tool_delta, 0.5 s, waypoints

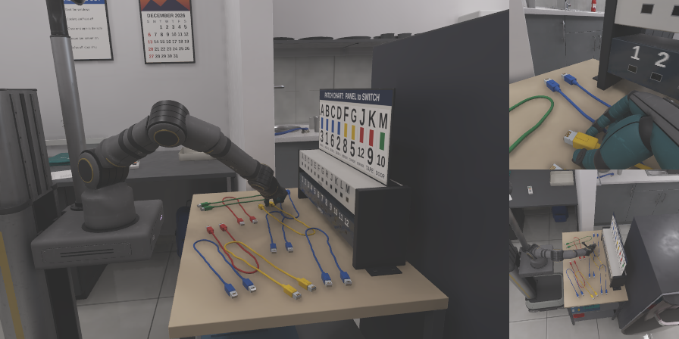R 47 382 1101, -29 77 57, 89 0 45, 8, tips 13 24 105, 13 54 105, 5 36 62. Base. Camera 394, -1 23 97, 100 3 0

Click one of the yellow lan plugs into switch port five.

R502500501499500502492t500507499i500494499m500500499 B500500500
